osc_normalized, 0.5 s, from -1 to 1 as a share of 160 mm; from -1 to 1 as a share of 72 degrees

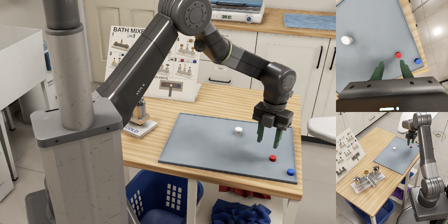R 48 -618 77, 1 0 -100, -89 -46 -1, 45. Base. Camera -660 67 737, 78 -36 -51, -42 -91 0

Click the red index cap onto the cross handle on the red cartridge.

[-0.102, -0.084, -0.148, 0.002, 0.005, 0.018, 0.19, 0.000, 0.000, 0.000]
